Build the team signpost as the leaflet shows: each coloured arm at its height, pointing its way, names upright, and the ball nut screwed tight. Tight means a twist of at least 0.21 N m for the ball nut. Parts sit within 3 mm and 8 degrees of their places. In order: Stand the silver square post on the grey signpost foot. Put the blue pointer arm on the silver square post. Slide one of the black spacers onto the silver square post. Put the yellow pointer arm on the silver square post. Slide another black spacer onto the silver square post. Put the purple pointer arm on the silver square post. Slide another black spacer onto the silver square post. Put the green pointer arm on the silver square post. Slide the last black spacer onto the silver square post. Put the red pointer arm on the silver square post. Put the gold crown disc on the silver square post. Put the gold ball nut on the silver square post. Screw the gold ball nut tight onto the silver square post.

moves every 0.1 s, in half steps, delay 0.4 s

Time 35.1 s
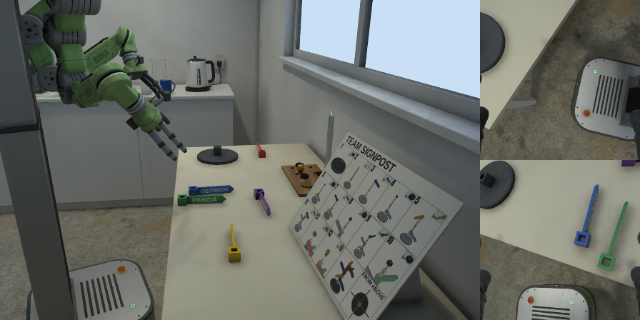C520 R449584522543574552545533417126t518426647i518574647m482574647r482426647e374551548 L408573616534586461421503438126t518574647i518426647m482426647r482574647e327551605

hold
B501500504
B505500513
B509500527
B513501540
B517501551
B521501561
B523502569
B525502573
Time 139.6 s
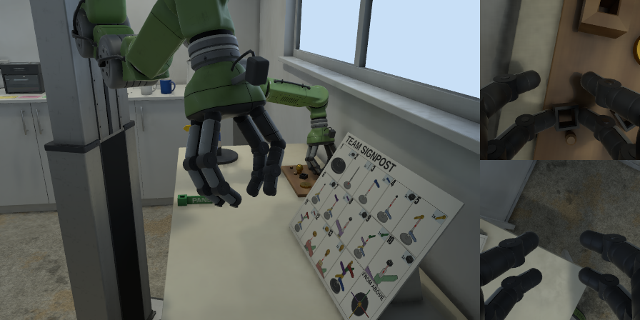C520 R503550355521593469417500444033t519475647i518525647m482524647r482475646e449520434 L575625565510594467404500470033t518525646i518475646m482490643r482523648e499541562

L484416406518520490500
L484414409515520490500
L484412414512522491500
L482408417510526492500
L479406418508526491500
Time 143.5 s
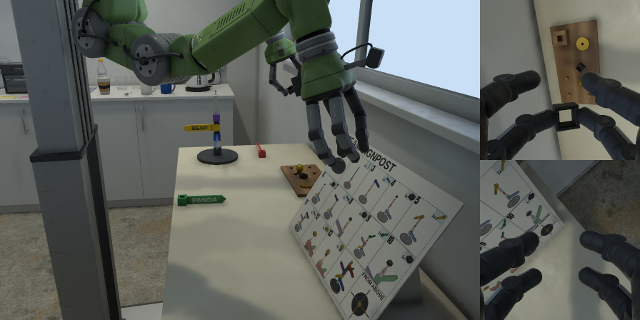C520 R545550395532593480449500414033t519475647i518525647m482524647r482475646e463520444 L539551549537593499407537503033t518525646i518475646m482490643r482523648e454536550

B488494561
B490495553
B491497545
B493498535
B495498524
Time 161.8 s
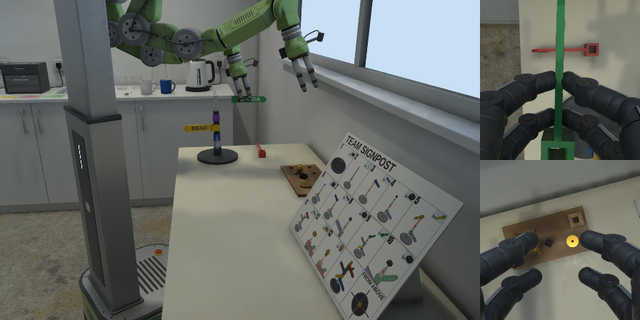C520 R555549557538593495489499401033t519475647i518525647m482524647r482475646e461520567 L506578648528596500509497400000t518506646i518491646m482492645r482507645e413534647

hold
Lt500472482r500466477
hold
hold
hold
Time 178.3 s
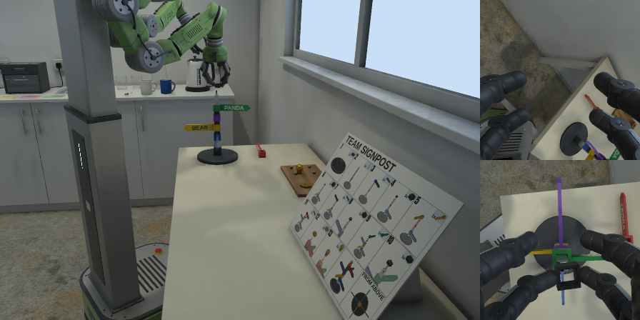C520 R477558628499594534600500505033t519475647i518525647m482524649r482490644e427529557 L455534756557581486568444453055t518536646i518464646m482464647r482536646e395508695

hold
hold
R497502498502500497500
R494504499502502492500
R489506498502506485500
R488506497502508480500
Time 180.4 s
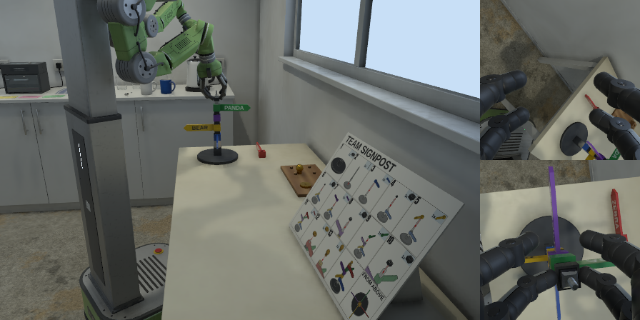C520 R476572628512593536599487500033t519475647i518525647m482524649r482490644e422536547 L455534755557581486568444453055t518536646i518464646m482464647r482536646e395508695

Re511552509
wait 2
Rm500502498r500492500
Rm500507498r500493499
Rm500507498r500493499
Rm500503498r500492499
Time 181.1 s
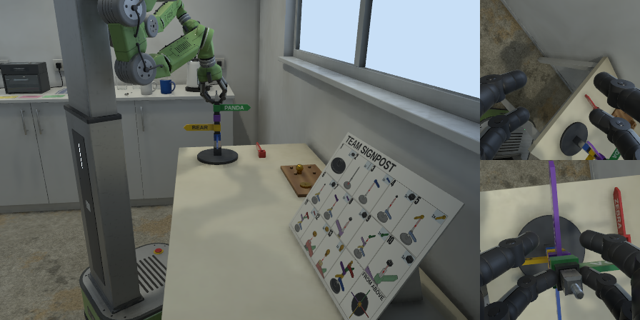C520 R476575628513593536599486500033t519475647i518525647m482524649r482490644e422537547 L455534756557581486568444453055t518536646i518464646m482464647r482536646e395508695

Rm500497500r500490502
hold
Rm500497501r500496503
Rm500498500
hold
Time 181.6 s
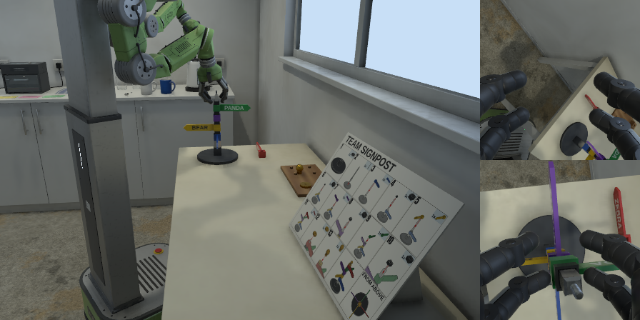C520 R476575628513593536599486500033t519475647i518525647m482529646r482482643e422537547 L455534756557581486568444453055t518536646i518464646m482464647r482536646e395508695

hold
R502486492r500501500e500502504
R507470488e500506512
R513454482
R519440479498500499500
R527424479492500498500
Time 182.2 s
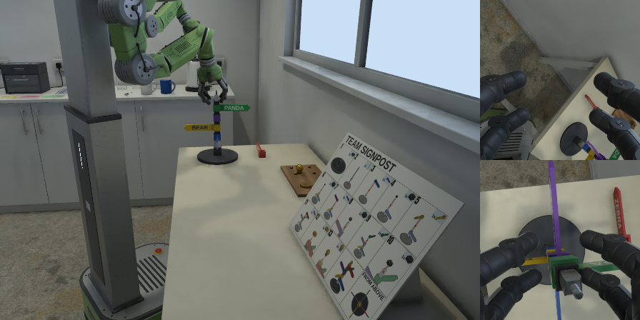C520 R476575628513593536599486500033t519475647i518525647m482525646r482475646e422537547 L455534756557581486568444453055t518536646i518464646m482464647r482536646e395508695

R535420488485498498500
R556450527476496497500
R575488566470494496500
R578526579474496496500
R573556574480496498500
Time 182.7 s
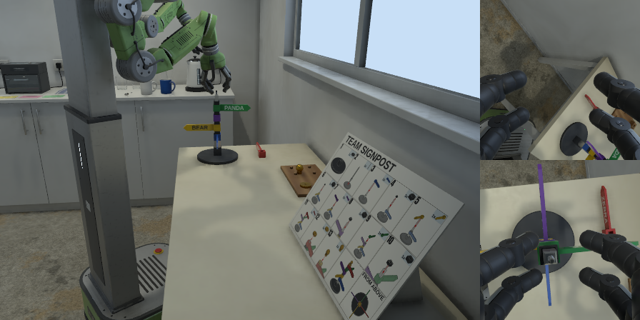C520 R480561623514593534599485500033t519475647i518525647m482525646r482476646e422534552 L455534755557581486568444453055t518536646i518464646m482464647r482536646e395508695

R567580563487496499500
R562592553491498499500
R556600543494498499500
R556606535494498499500
R553610525495498501500
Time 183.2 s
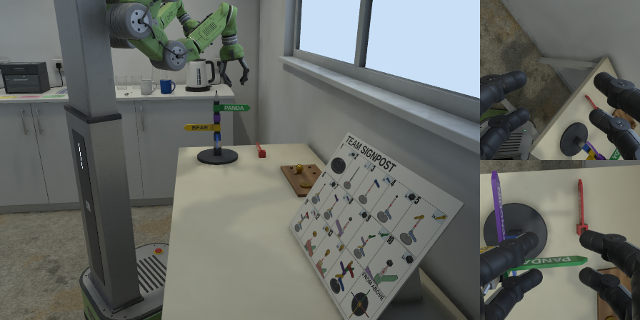C520 R498562637513598513599486508033t519475647i518525647m482525646r482476646e444529574 L455535756557581486568444453055t518536646i518464646m482464647r482536646e395508695

R550614514496498502500
R545618499498498503500
R539614481497498505500
R524598463498498508500
R513576454500498507500
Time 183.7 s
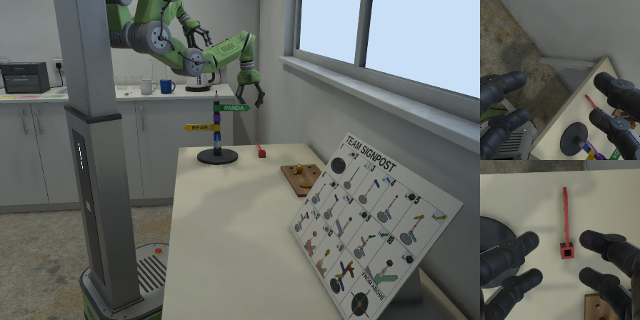C520 R514588648511599504599489511033t519475647i518525647m482525646r482476646e456536589 L454534756557581486568444453055t518536646i518464646m482464647r482536646e395508695

R505550461500498507500
R498530473501498505500
R498514487501500503500
R499506495499500502500
R499502497
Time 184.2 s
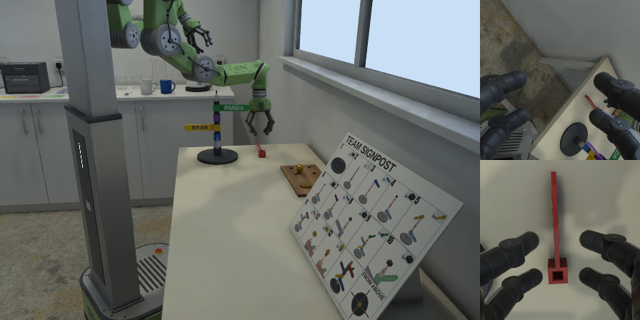C520 R523615643503600500599497513033t519475647i518525647m482525646r482476646e464542591 L455535756557581486568444453055t518536646i518464646m482464647r482536646e395508695

hold
hold
hold
R499506497
R498516499
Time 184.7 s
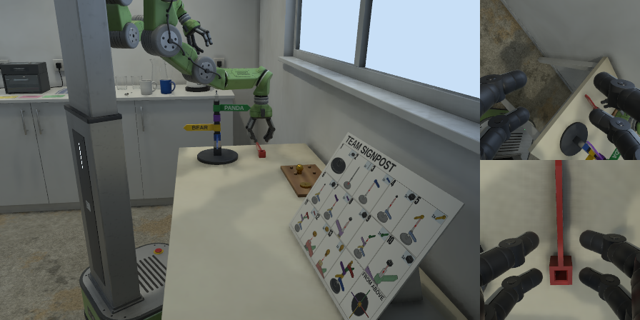C520 R522620640500600500599500513033t519475647i518525647m482525646r482476646e464543591 L455534756557581486568444453055t518536646i518464646m482464647r482536646e395508695

R498528499
R500536500
R499536497
R499532497
R499524497
R499516497
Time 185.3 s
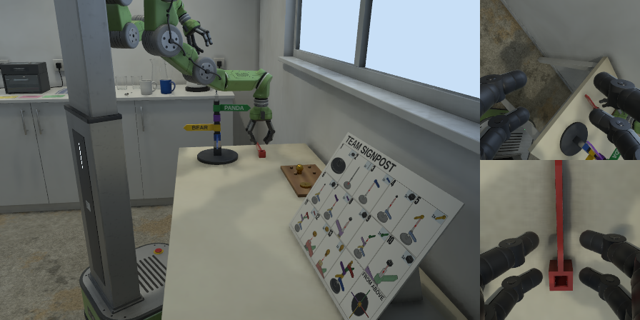C520 R522623640500600500599500513033t519475647i518525647m482525646r482476646e465543591 L455534756557581486568444453055t518536646i518464646m482464647r482536646e395508695

hold
hold
hold
hold
Rt500505500i500494500m500495500r500504500
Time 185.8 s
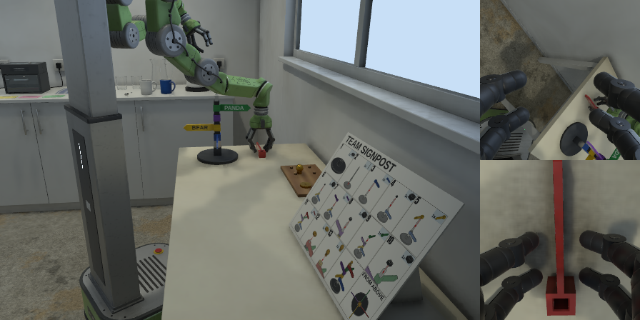C520 R522631640499600500599501513033t519475647i518525647m482525646r482476646e466544592 L455534756557581486568444453055t518536646i518464646m482464647r482536646e395508695

hold
Rt500505500i500494500r500504500
Rt500505500i500494500m500495500r500504500
Rt500505500i500494500r500504500
Rt500505500i500494500m500495500r500504500
Rt500505500i500494500m500495500r500504500
